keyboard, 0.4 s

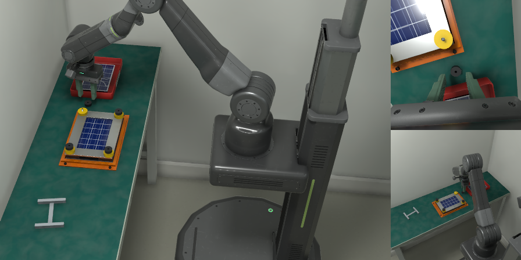R -316 1325 1608, 0 100 -1, -96 0 28, 38. Base. Camera 1376, 3 68 74, 100 -4 0

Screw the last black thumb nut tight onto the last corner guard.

> f5
